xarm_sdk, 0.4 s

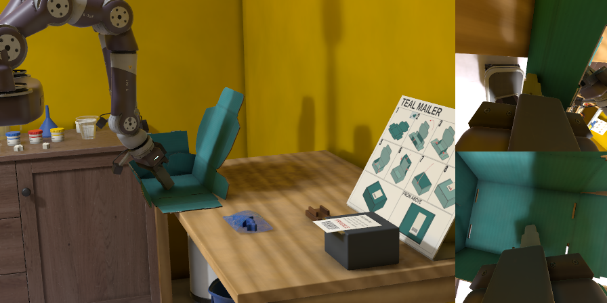R 468 -35 800, 51 19 -84, 36 -93 0, 0. L 421 137 837, 13 -50 -85, -2 -86 51, 0. Base. Camera 132 -2035 1322, 24 95 -21, 97 -25 -4
right.set_servo_cartesian([468.2, -34.6, 800.3, -180.0, -32.9, 20.8])
right.set_gripper_position(0)
left.set_servo_cartesian([421.2, 136.5, 837.4, 149.3, -7.1, 2.8])
left.set_gripper_position(0)
base.move(0.0, 0.0, 0.0)

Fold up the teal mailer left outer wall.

right.set_servo_cartesian([467.2, -34.6, 790.7, -179.8, -32.2, 20.9])
right.set_gripper_position(4)
left.set_servo_cartesian([445.9, 116.3, 840.6, 154.1, -0.4, 1.2])
base.move(-0.1, 0.0, 0.0)
